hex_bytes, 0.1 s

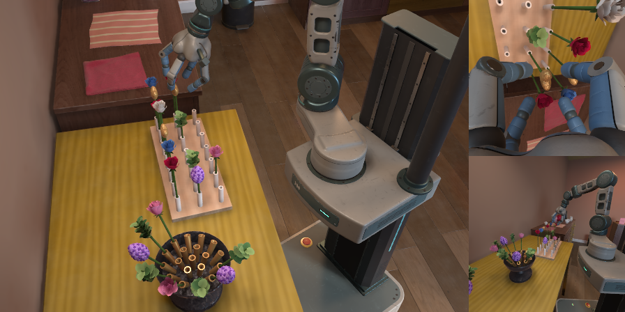R -153 800 1093, -37 93 -3, -84 -32 44, 62, tips 0 -41 157, 41 0 157, 0 40 157, -40 0 157. Base. Camera 1847, 0 71 70, 100 0 0

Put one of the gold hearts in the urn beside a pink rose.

7FA7FF83D7F180380EA0A80081F8017D68008018007DE80181C800802800800800
